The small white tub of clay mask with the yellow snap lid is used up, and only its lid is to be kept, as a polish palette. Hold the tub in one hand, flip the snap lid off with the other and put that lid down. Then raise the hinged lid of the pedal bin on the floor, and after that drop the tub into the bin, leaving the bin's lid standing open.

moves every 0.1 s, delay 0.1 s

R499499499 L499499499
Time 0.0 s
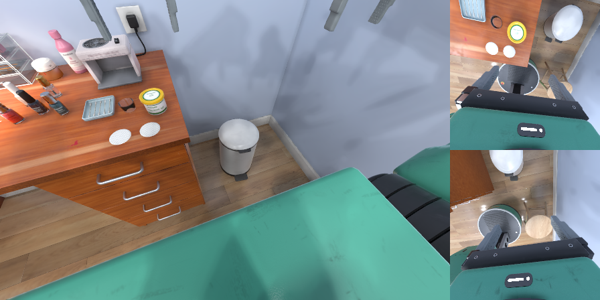C555 R566530352500600499594500535110e635516307 L461529338499600499593501536110e393490276

R492502499502499501500 L498500499500499499500
R481507498504496504500e499507507 L496502500499497498500
R469512497507494507500 L494503501498494498500
R459517497509492509500 L492504502497492497500
R453518497511490510500 L491504501496492496500
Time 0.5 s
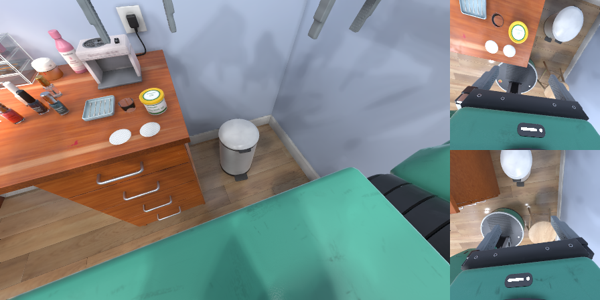C555 R556534352493600507591504541110e635518309 L459531338502600497591499542110e391491276

R450519497511490511500 L491504502496491496500
R450519496511490512500e495499506 L491505502497491496500
R451518496511490512500 L491505503497491496500
R450518496511490511500 L491504502497491496500
R450519496511490511500 L491504502496492496500
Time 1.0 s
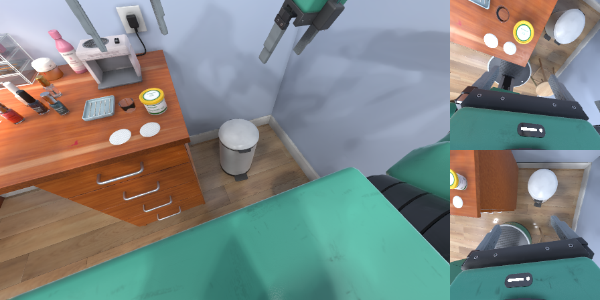C555 R529545351471593523580511559110e632518313 L455533340511599491582496557110e387494276

R451518496511490512500e489497512 L491505503496492496500
R451518496511490512500e486496514 L491505503497491496500
R451517495511490511500e482495517 L491504502497491496500
R451517495511490511500e479495520 L491504502496491496500
R450518496511490512500e476495522 L491505503496491496500
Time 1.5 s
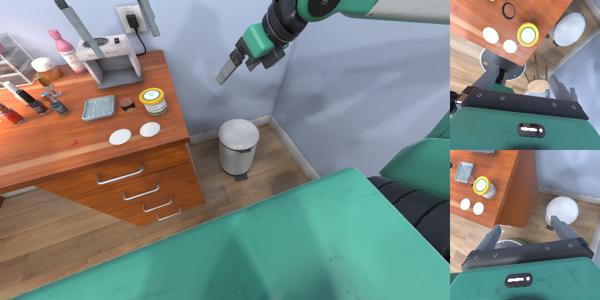C555 R503556349448579533565512575110e625516320 L450536342520597487571495570110e383498276

R450518496511490512500 L491505503497492496500
R451517494511490511500 L491504502497492497500
R452517494511490511500 L492503502497491497500
R451518494512490511500 L492504503497491496500
R451518494512490512500 L491505503496491496500e494506499
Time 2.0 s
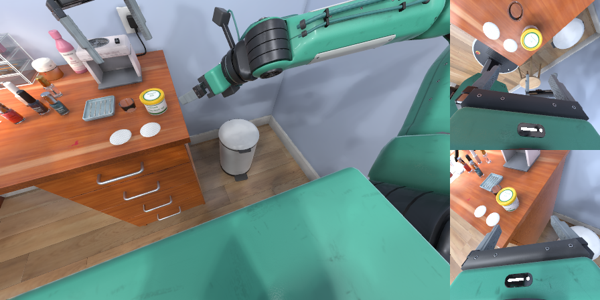C555 R476566347427559536548507587110e609516334 L446539344529595485558495581110e379502275

R457515494510491511500 L492504503496492496500e496504499
R467511495508493508500 L495502502498494497500
R479506496505495505500 L497501500499496499500
R491502498
L500499499500500500500
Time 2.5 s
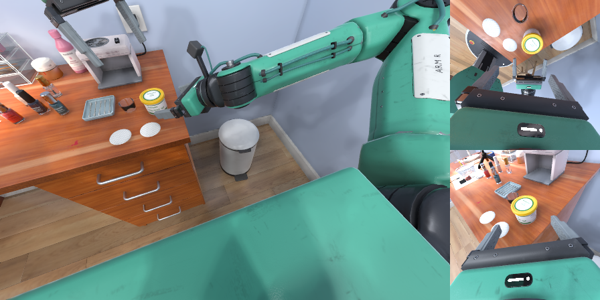C555 R459573344416543532536500593110e593529348 L443541346535592484548497587110e377503274

hold
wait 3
L500498498
hold
hold
hold
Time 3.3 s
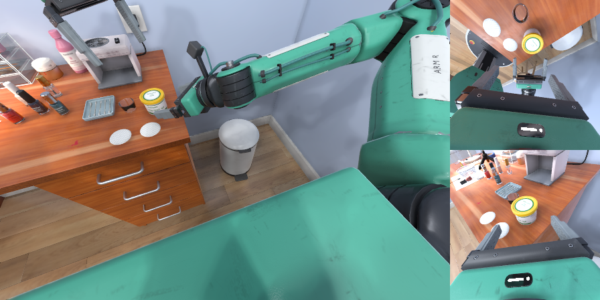C555 R459572344416543532536500593110e593530348 L442541345535592484549497587110e377503274

R493505503500500500496
R485511506500500500489e482507508
R478515509e476510511 L500500499
R475515511501500500495e473511511
R475511510
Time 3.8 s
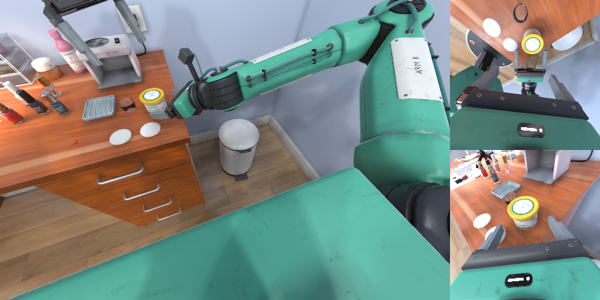C555 R451578348416543532536500593094e587532351 L443541345535592484549497587110e377503274

R477507509500500501497
R483503506
R489502504500500500460
R494500502500500500460
R498500500500500500460
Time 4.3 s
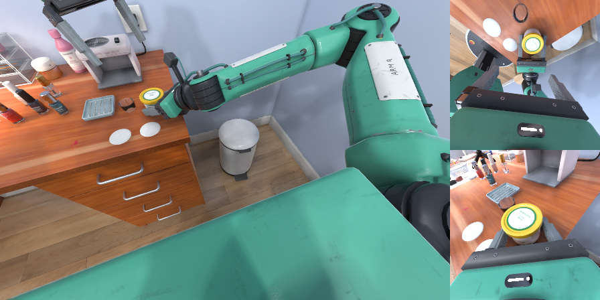C555 R442581352415542532536500593062e576535355 L443541345535592484549497587110e377503274

R500500499500500500490
R500500499500500500490
R500500499500500500490
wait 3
R500492499 L498501500499497499500
R500483499 L495502502498494497500
R500473498e500476494 L491504503497492496500
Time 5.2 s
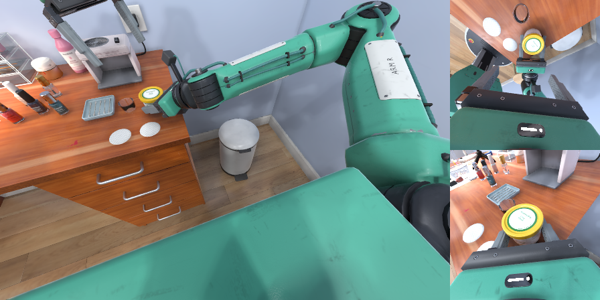C555 R441579352415543532536500593062e576535354 L442541346537592484546497589110e376504273

R500468496e502472493 L490505504496490495500
R498475490500497500500e499478494 L491504504496490496500
R497486485501495500500 L493503503497493497500
R498494489 L497502501499496498500
hold
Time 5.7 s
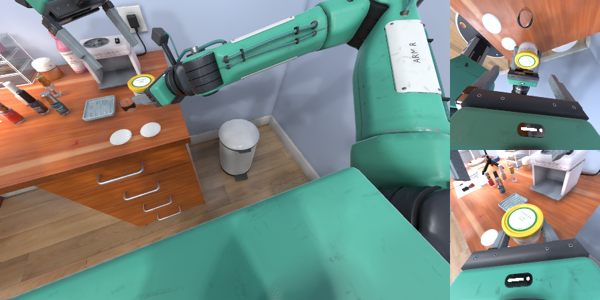C555 R440568348414543529532500595062e576524352 L437544348546588485532500595110e373507273

L500499499500500500500
hold
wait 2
R501498499
R501498498
hold
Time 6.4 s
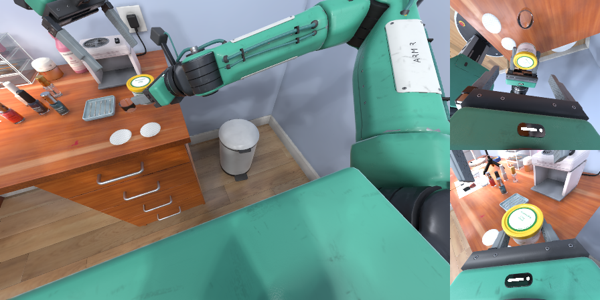C555 R440568347414542529532500595062e576524352 L437544348546587485531500595110e372508272

hold
hold
L505506498500500500495
L509513496500500500489
L511520496
L512522495500500500495
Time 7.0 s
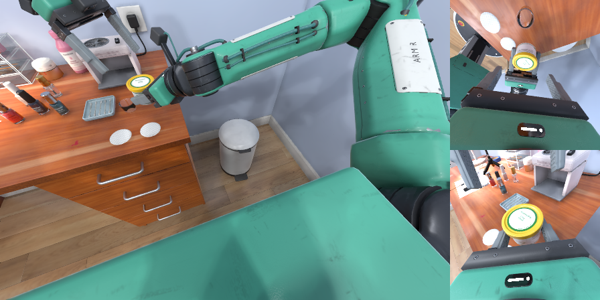C555 R440568347414542529532500595062e576523352 L439547347546587485531500595099e372509273

L513522495e500505504
L512519496500500500497
L509513497
L505509497500500500460
L502504498501500500460
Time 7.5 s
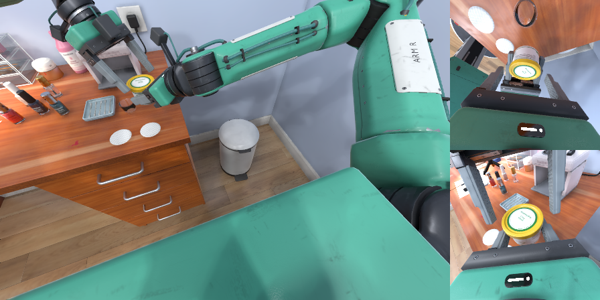C555 R440568347414542529532500595062e576524352 L445558346546587484531500595091e371512274

R500498499 L501501499501500500460
L501500499500500500490
L501501499500500500490
L502501499500500500490
hold
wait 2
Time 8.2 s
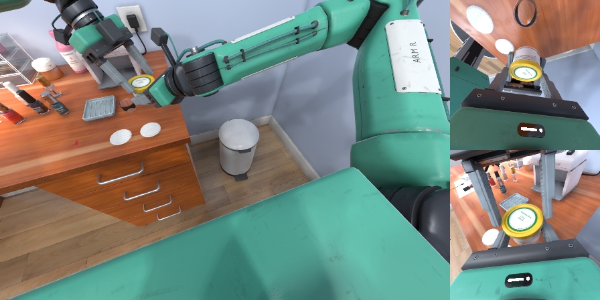C555 R441568347414543529532500595062e576524352 L445559345546587484531500595071e371512274

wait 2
L501498499502500500500
L501494499503500499500
L501488499504500498500
L501484499507500497500
L501485499510500497500
L500487499512500496500
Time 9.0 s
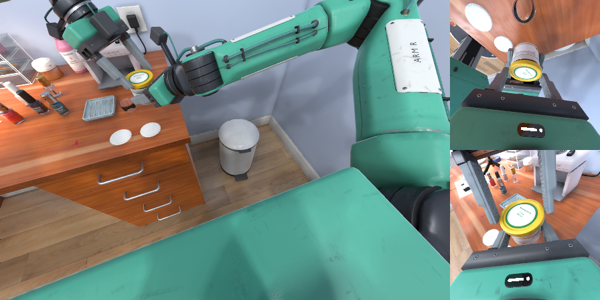C555 R440568347414542529532500595062e576523352 L446555345548587490531494595071e369511272

L500490499512500496500
L500492498509500497500e492500488
hold
L500498499501500500500
hold
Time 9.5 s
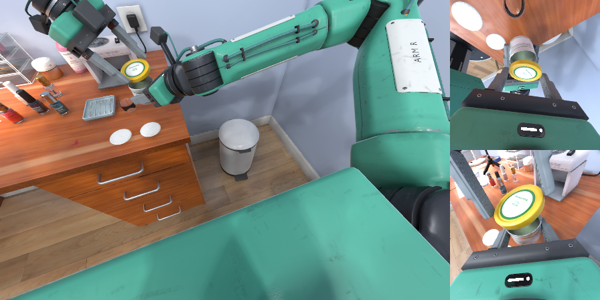C555 R440568347414542529532500595062e576523352 L446550345552585505531476592071e365511265

hold
R501498496 L490499492498501500500
R502498494 L478499483496502501500
R502497491 L466499475494503503500
R503497489 L459501469493505504500e485505478
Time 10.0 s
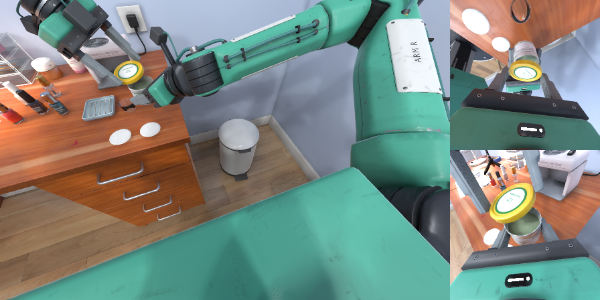C555 R441567346414542529532500595062e576523351 L441550342552585502532479592071e362512262

R503497488 L456506468492505503500e484506476
R503497489 L456511468492504503500
R502497489 L458518470493504503500
R503497489 L460524471494504503500
R503497489 L464527474495503503500e486517479
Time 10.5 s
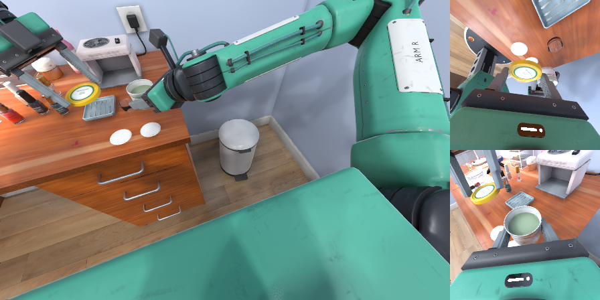C555 R442566341414542529532500595062e576523352 L418556326547587486540493591071e353518249

R503497488 L469530477496502502500e489514481
R503497488 L480533485497502501500
R503497489e499496499 L490535493498501501500
R503497490 L497533498
R503497490 L500529499
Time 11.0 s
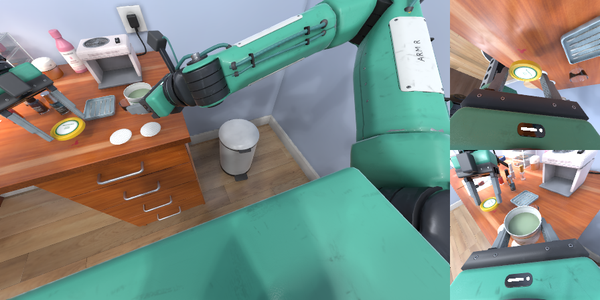C555 R443565335414542529532500595062e575522351 L404573316544587479544500590071e347526240

R503497490 L501519499
R503498492 L501510499501500501517
hold
L501501500500500500500
hold
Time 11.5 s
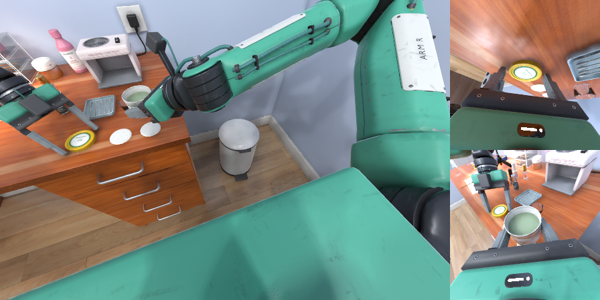C555 R444564331414542529532500595062e575521351 L404582316543588479544500590088e346530240

R501499499
hold
hold
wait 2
R512501507499501497500 L499490500
R524504514499503494500 L497478501e502491500
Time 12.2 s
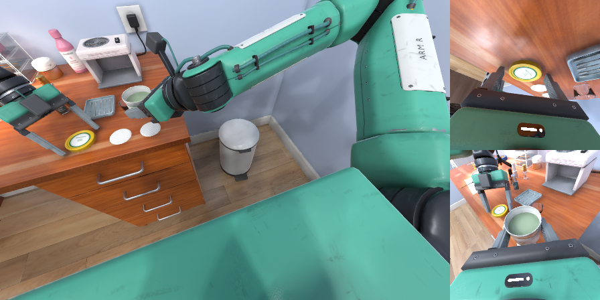C555 R445565331414543529532500595062e575521351 L404582316543587478544501590088e346530240

R537506521499505492500e533485485 L497466500e503486498
R545509525498506490500e539484481 L497459496500500500508e504486497
R548512528498506488500e539486479 L501456487e502488491
R547515528499505487500e534488479 L506457479500500500517e500488486
R547519527499505486500 L510459471e500489482
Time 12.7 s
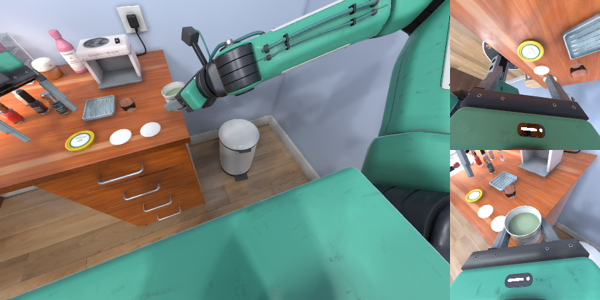C555 R466571344427558535540496592062e593514343 L402563313544587479543500590104e347524237

R546523525500505485500 L512463468500500500505
R544528524500503484500 L511470472
R542532522501502483500e515510496 L508478479
R540536520501502483500e513519502 L505488488
R538539519502501483500e511528506
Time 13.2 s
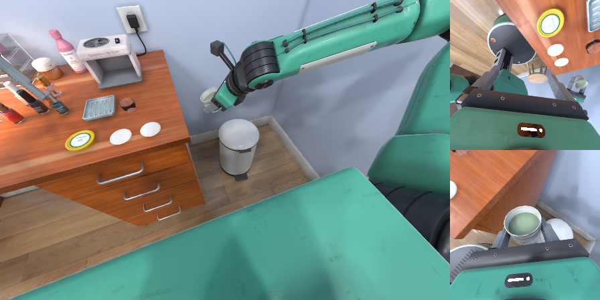C555 R490586358448576539542483589062e606515336 L407547299543588480543500590110e346520228

R536543517502499483500e507525506
R533544515502499483500e502525508
R532543513502499483500e498525509 L500499499
R532543513502498483500e499526508
R532544513503498483500e497530509
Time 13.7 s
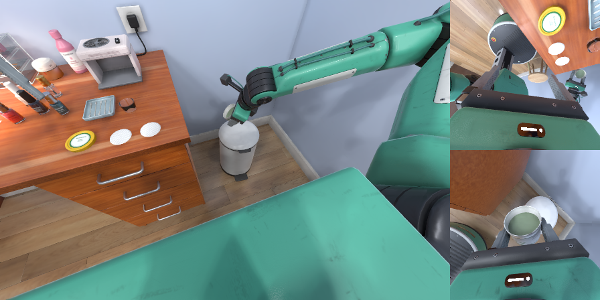C555 R509610367474588541533468589062e610529339 L407546299544588479543500590110e346519227

R531543514503498483500e495528509
R532544514502498483500e495528508
R530542513502498483500e494527508
R526534510502499486500
R519524508502499490500e496515504
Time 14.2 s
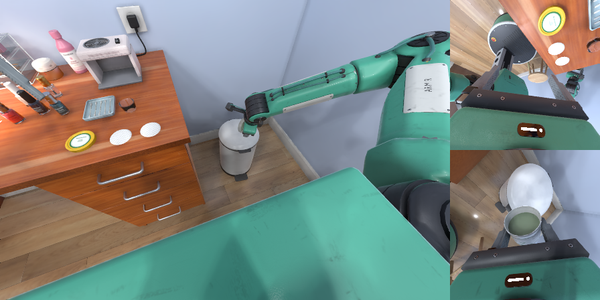C555 R525634374501590544517457589062e609544343 L407547299544588479543500590110e346520227

R510512504501499495500e497511502
hold
hold
hold
R500510496503498500500
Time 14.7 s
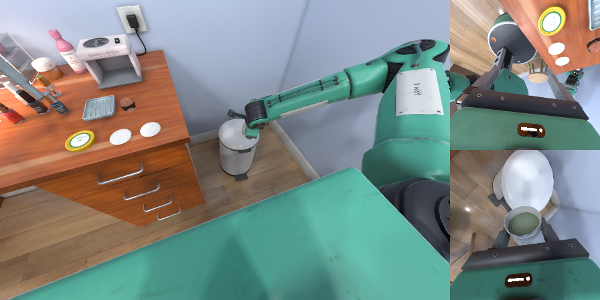C555 R529639376507589545513455588062e608548344 L407546299544588479543500590110e346519227

R501524492505496500500e500522501
R503537488508493500500e502535499 Le500501503
R504545487510491500500
R503548485510491500500e499541497
R503549484510491500500e499543495
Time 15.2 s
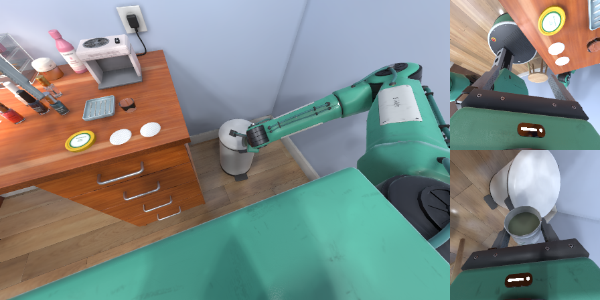C555 R530657371501583556503444583062e609560344 L407546299544588479543500590110e346520227

R503549484511491500500e497543494
R502549484511490500500e498547489
R503549487510491500500
R502546491509492500500
R500539501506494500500
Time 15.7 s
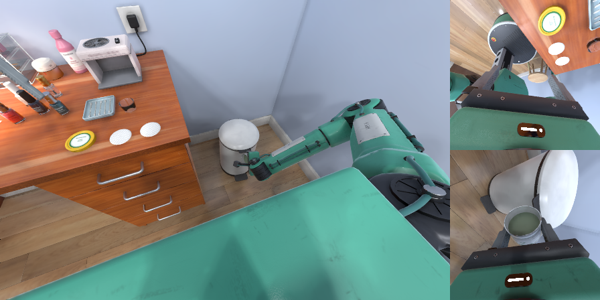C555 R532684364491571570490429570062e607584340 L407546299544588479543500590110e346520227

R498531512504496500500
R497522520e485510504
R497515521e486505506
R497500516
R498487508
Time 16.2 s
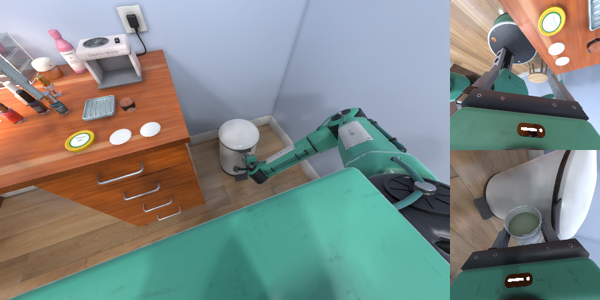C555 R530697372488567573486426566062e600593340 L407546299544588479543500590110e346520227

R499476504
R499469504
R499460506e510476503
R498453510e512471503
R497450514e512471502
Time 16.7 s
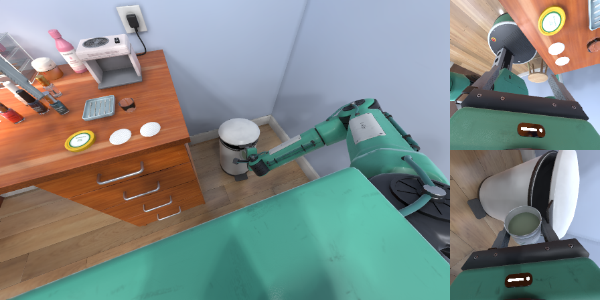C555 R529682374487567573486426566062e605585341 L407546299544588479543500590110e346520227

R496450518e511472501
R495451522501500500500e509473501
R494453526e506473502
R493455530e503474503
R492458533501499501500e501476503
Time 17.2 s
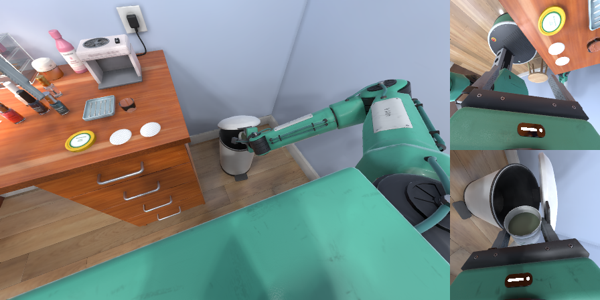C555 R527657386488567573486426565062e610570341 L407546299544588479543500590110e346520227

R492462537
R491465539501500500500
R490469542500501500500
R490473544500502500500e483485511
R491478543e480486512
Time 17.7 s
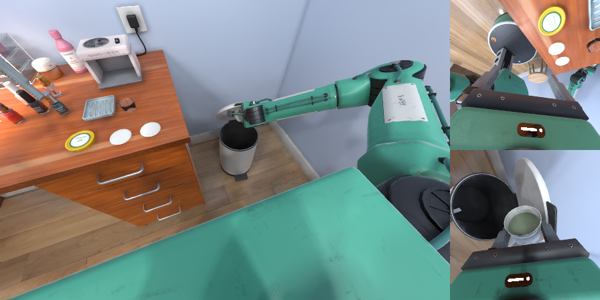C555 R522639408487567573487426566062e608559344 L407546299544588479543500590110e346520227

R491482541500501500500
R492488535500501500500
R493491531500501500500
R494495528500501500500
R494496526500501500500
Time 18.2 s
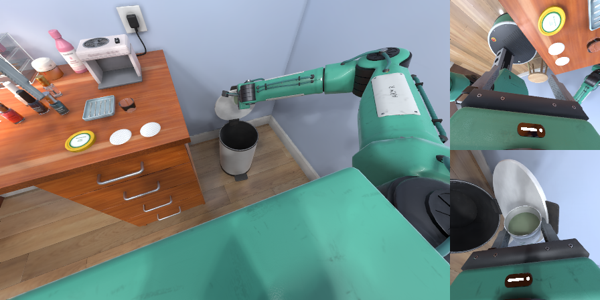C555 R517632428489567573488426566062e598554349 L407546299544588479543500590110e346520227

R495497522
R496497516e487499506
R498498508e492499504
Re496500501
hold
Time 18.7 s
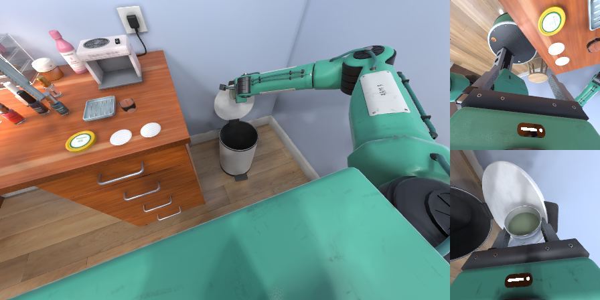C555 R515632437490568573488426567062e592554352 L407547299544588479543500590110e346520227

hold
R504505487496500500500
R507512474491500499500
R510519462487500498500
R510526456485500498500e508499497 Le501500502
R510534458484500498500e504504499
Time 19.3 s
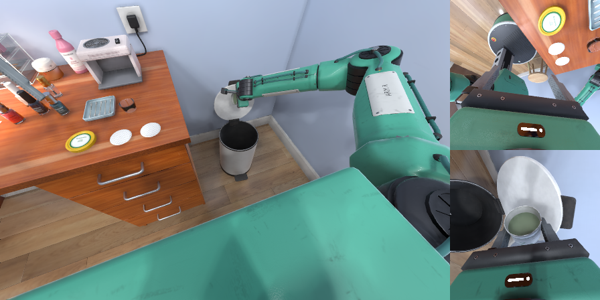C555 R517637427491576565487435575062e595554351 L407547299544588479543500590110e346520227

R508539465484500498500e498509501
R506543476485501498500e490513504
R503545486487501499500e486518505
R501545494490500499500e480521507
R500544500492500499500
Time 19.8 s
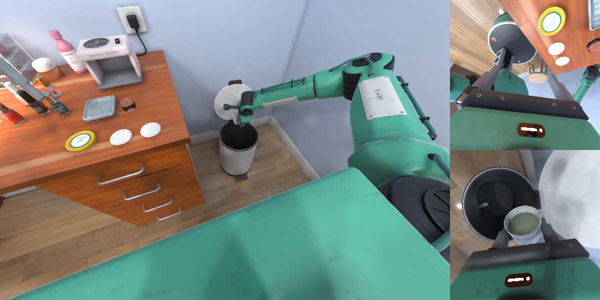C555 R521659412494591541486459590062e593559351 L407547299544588479543500590110e346520227

R499535503494500499500
R499524503496500500500
R500512501498500500500
hold
hold
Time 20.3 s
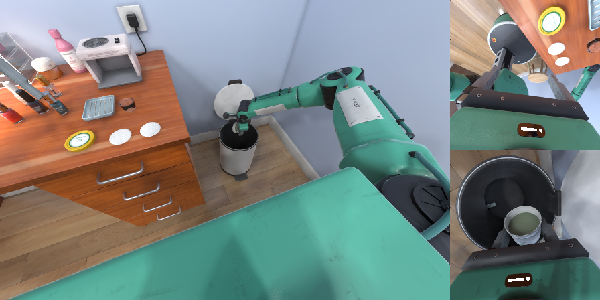C555 R521676412495595531486469594062e585568353 L407546299544588479543500590110e346519227

hold
hold
R500499499500500500531
hold
hold
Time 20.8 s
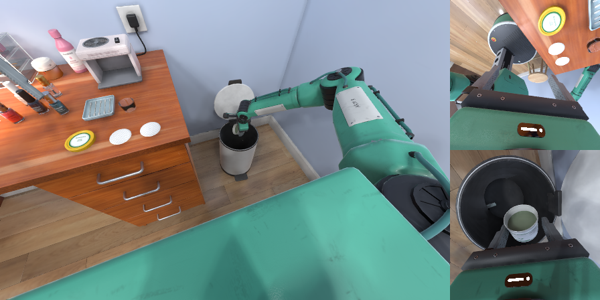C555 R521676412495595531486469594083e585568353 L407546299544588479543500590110e346520227

hold
R501493498500500500507
R502483495
R502470491500500500503e512481498
R503460488e517475496
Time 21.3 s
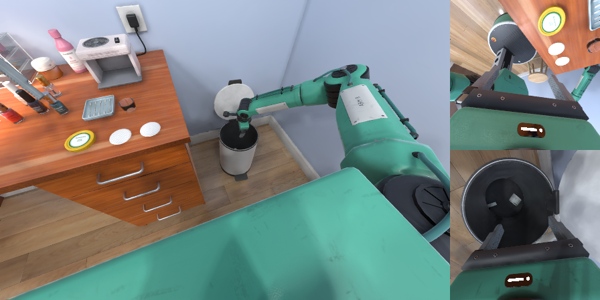C555 R521671411495595531486469594103e587566353 L407546299544587479543500590110e346520227

R503454487500500500503e518475495
R504453486e519476494
R504452486e519476492 Le500500502
R503452486e518476491
R502457487499500500504
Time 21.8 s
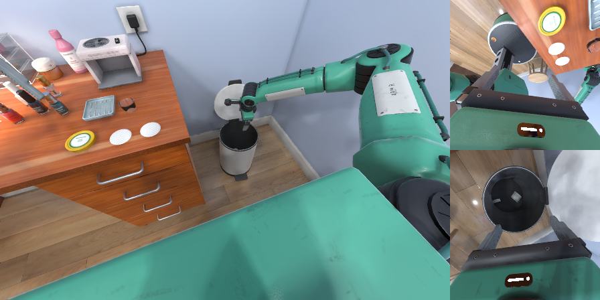C555 R523647404495595531486468594106e598552350 L407546299544587479543500590110e346520227

R502465489
R502478493
R501490497
hold
hold
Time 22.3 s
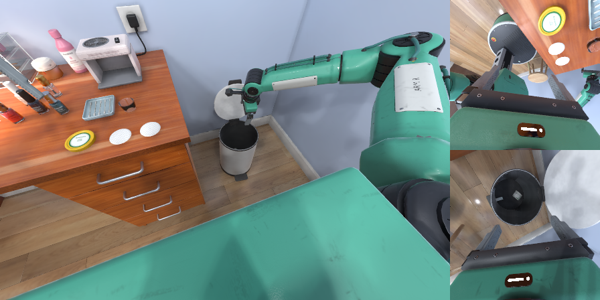C555 R524634400495595531486469594110e604545346 L407546299544588479543500590110e346520227

hold
hold
hold
hold
hold
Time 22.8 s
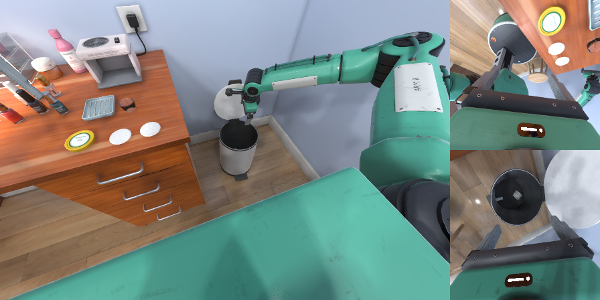C555 R524634400495595530486469594110e604545346 L407546299544588479543500590110e346520227

hold
hold
hold
hold
hold
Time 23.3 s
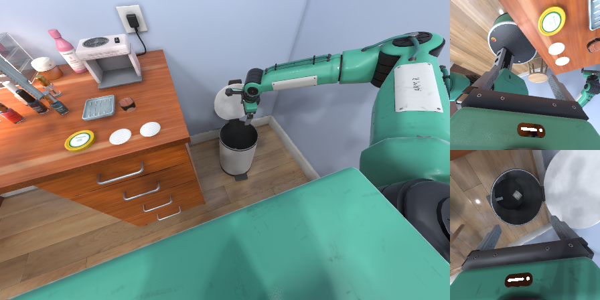C555 R524634400495595530486469594110e604545346 L407546299544588479543500590110e346520227

done
